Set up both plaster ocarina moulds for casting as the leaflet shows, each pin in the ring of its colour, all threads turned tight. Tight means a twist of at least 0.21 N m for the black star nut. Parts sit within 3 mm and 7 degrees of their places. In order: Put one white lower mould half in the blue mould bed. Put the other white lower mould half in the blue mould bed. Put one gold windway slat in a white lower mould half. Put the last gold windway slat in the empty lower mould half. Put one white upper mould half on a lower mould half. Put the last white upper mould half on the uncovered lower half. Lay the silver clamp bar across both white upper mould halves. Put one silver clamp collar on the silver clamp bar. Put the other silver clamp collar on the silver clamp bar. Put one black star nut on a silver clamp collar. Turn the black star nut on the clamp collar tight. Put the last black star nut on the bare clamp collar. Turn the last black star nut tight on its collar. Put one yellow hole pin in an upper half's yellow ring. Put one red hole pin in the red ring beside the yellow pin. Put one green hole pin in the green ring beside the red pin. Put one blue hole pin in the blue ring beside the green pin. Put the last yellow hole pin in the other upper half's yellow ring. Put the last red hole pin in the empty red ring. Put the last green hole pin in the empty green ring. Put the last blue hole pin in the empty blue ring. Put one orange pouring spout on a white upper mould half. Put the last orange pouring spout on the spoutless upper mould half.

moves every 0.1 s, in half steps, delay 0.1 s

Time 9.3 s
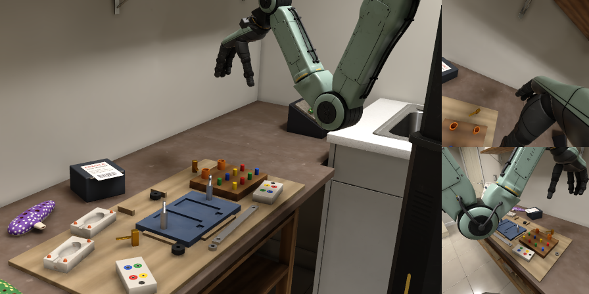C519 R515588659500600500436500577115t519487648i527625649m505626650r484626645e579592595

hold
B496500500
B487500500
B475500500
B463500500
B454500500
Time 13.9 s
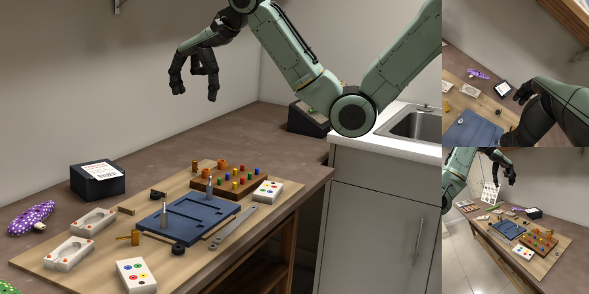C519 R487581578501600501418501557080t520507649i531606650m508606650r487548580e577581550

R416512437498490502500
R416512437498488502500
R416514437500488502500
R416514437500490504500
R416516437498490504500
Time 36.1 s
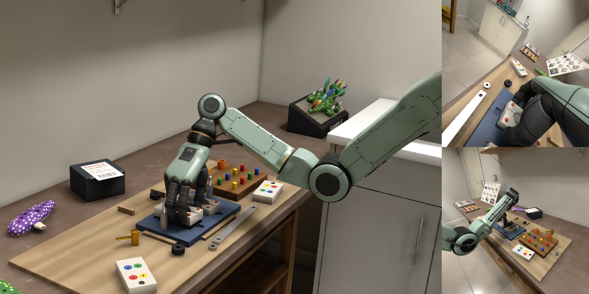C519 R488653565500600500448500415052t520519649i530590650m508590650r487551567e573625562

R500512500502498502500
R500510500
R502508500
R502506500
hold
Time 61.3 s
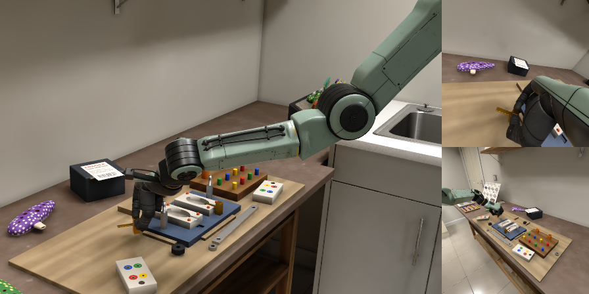C519 R460651544474597501475493597003t522539628i524568631m508553577r487550569e568575527

R557436524500540502500
R570454532500552502500
R578478535500558500500
R581496537502560498500
R581514537502560498500
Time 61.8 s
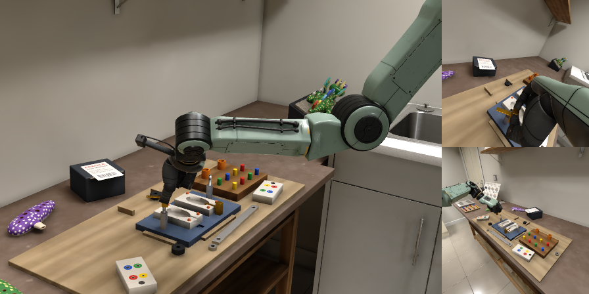C519 R478638553475596511519493598003t522539628i524568631m508554576r486552568e575580527

R579530537500558498500
R570544534500550498500
R551554524502538498500
R532550513502524498500
R513532505
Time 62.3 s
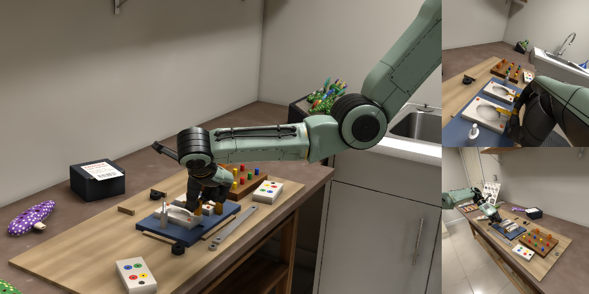C519 R496649561482596522559493580003t522539628i524568631m508554576r486552568e575581530

R504514502
R500504500
R500500500
hold
hold
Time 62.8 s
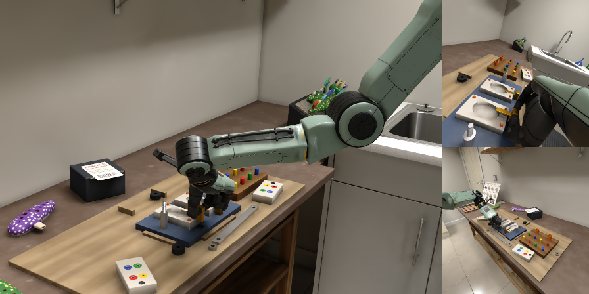C519 R497652562483596522561492579003t522539628i524568631m508554576r486552568e574579530

hold
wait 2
R502502502497500508500
R504508502496500517500
R508510501496500519500
R506508501496502519500
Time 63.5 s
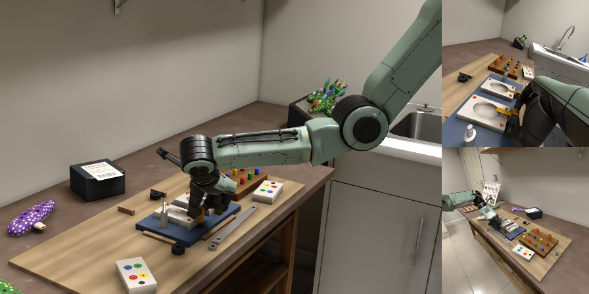C519 R497653562478595521561497579003t522539628i524568631m508554576r486552568e578582531

R504510502496502519500
R504510500496500517500
R504510500
R502508502
hold
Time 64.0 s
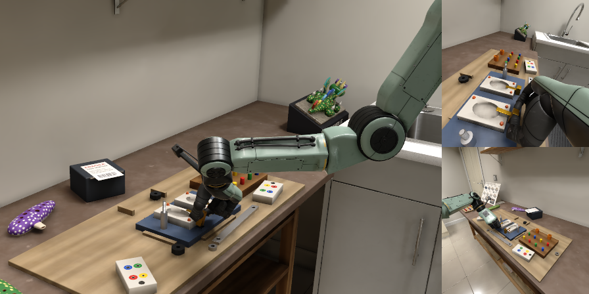C519 R497656562464592517561509579003t522539628i524568631m508554576r486552568e586587532

hold
R504500500
R508500501
R504500502501500492500
R494500499504500479500
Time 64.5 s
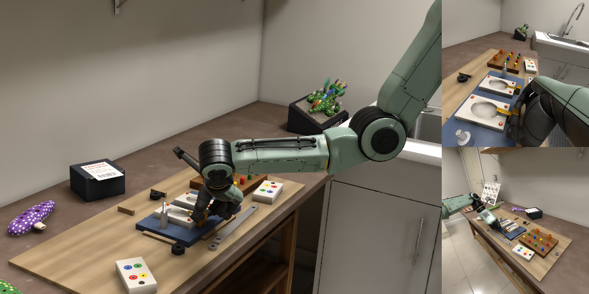C519 R498657562464592517561509579003t522539628i524568631m508554576r486552568e587588532

R488502497507500473500
R488504497507500473500
R492500497504500483500
hold
hold
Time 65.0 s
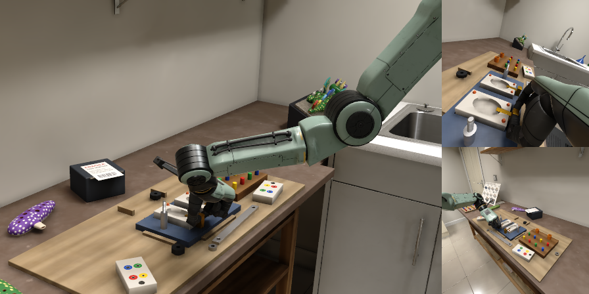C519 R496657562483596522561493579003t522538629i524567631m508554576r486552568e572578530

hold
R500500500500496500500
R500500502500494500500
R500500500500506500500
R500502500500516500500
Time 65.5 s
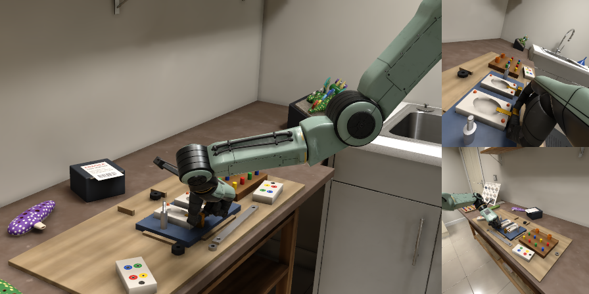C519 R497657562483596522559493580003t522538628i524567631m508554576r486552568e573579530

R500500500500508500500
R500502500500496500500
R502502500500494500500
R500502500
hold
